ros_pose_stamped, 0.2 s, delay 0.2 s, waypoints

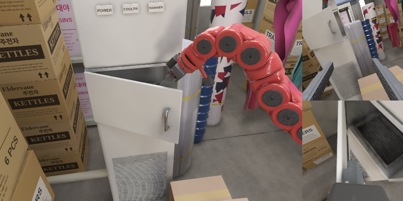R 712 -465 1111, 50 -35 -79, -61 -79 -3, 0. L 646 10 931, -14 -99 -7, -96 15 -24, 80. Camera 825 139 1511, -12 -80 -59, -99 15 -1
right_pose: {position: {x: 0.7122, y: -0.4645, z: 1.1107}, orientation: {x: 0.894, y: -0.308, z: 0.313, w: 0.091}}
right_gripper: {position: 0.0000}
left_pose: {position: {x: 0.6458, y: 0.0102, z: 0.9305}, orientation: {x: 0.409, y: -0.606, z: 0.505, w: 0.457}}
left_gripper: {position: 0.0800}

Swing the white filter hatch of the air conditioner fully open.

right_pose: {position: {x: 0.7784, y: -0.3788, z: 1.1099}, orientation: {x: 0.903, y: -0.207, z: 0.372, w: 0.062}}
left_pose: {position: {x: 0.6453, y: 0.0100, z: 0.9300}, orientation: {x: 0.409, y: -0.607, z: 0.506, w: 0.457}}
